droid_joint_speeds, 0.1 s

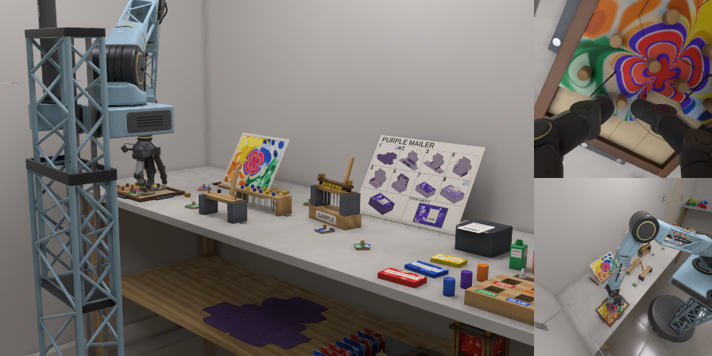R joints -49 60 9 99 -21 22 40, 427 547 47, 0 0 -100, 84 54 0, 16, tips 0 -21 176, 30 97 176, 0 18 178, -30 97 175. Torso joints 681. Camera -823 -1824 583, 61 77 -19, 79 -62 0

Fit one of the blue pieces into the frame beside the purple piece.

[0.14, -0.13, 0.08, 0.01, -0.05, 0.12, -0.22, 0.79, 0.000, 0.000, 0.000, 0.000, 0.022, -0.020, 0.000, 0.013, -0.001, 0.000, 0.021, -0.019, -0.001]
